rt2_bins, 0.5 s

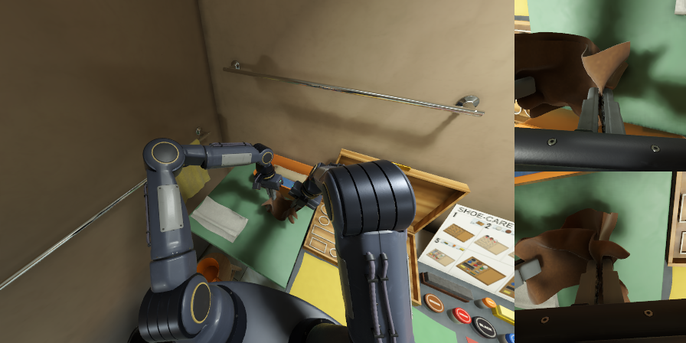R 484 -25 124, 7 27 -96, -25 -93 -28, 5. L 508 74 122, -7 -26 -96, 25 93 -27, 4. Base. Head 15 45. Camera 52 22 735, 68 18 -71, 26 -97 0

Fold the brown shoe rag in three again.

0 102 123 105 126 127 128 255 102 123 105 128 128 128 255 128 128 128 128 128
